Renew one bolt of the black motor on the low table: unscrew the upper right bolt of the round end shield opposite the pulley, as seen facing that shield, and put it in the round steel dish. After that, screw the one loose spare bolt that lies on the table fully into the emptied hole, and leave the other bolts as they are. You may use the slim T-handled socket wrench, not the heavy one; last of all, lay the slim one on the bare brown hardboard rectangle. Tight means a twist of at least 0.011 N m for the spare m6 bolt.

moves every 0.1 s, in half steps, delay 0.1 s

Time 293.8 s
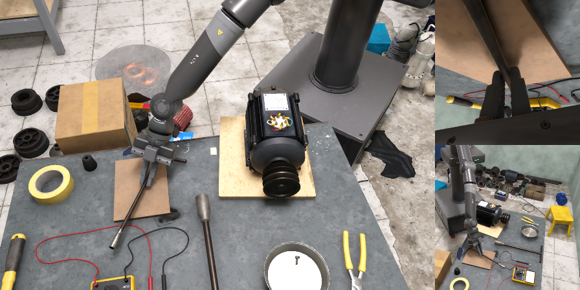C551 R451707384470581449595519474010e535597456

R498502499
R498504499
R498504499
R500504500
R501502498
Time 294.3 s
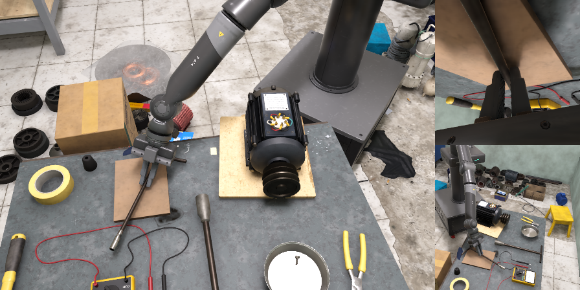C551 R451708384470581449595519474010e535599457

R499504497
R499504497
R501504498
R500504500
R498504499
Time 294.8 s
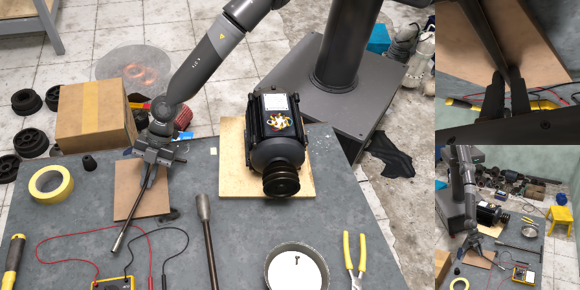C551 R451709384470581449595519474010e536601458

R500498500
hold
hold
hold
hold
hold
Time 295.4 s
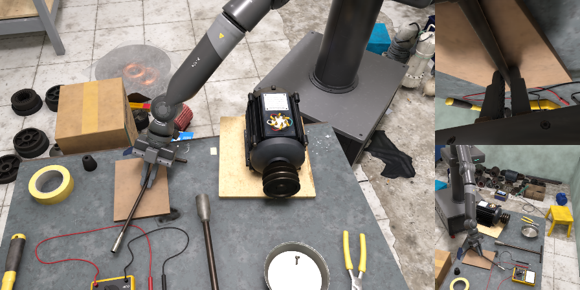C551 R451709384470580449595519474010e536600457

R498496499
R499496497500500500515
hold
hold
R498498499
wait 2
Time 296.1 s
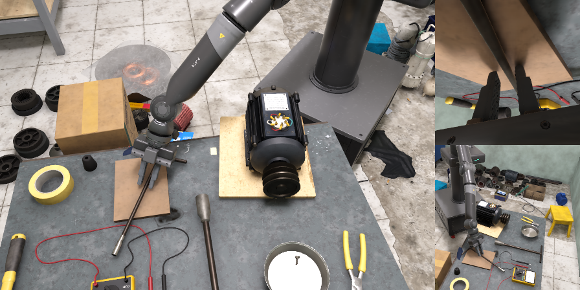C551 R451709384470580449595519474025e536601458

hold
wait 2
R503482503
R508462507
R516446509
R522444516503502499535
